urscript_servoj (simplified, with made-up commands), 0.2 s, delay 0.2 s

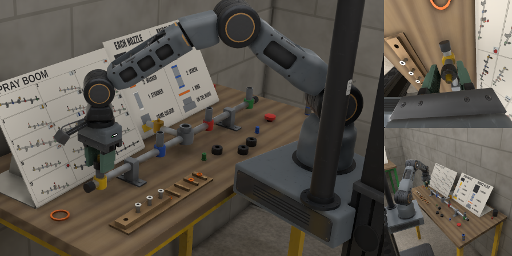R joints -57 48 76 0 57 -43, 360 466 97, 0 -1 -100, 98 18 0, 37. Torso joints 531. Base. Camera -771 1222 798, 67 -62 -41, -66 -75 5
servoj([-0.9988, 0.8315, 1.3219, -0.0019, 0.9968, -0.7486])
rq_move(154)
set_torso([0.531])
set_base([0.000, 0.000, 0.0000])

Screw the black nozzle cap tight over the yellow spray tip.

servoj([-0.9984, 0.8347, 1.3167, -0.0008, 1.0016, -1.6951])
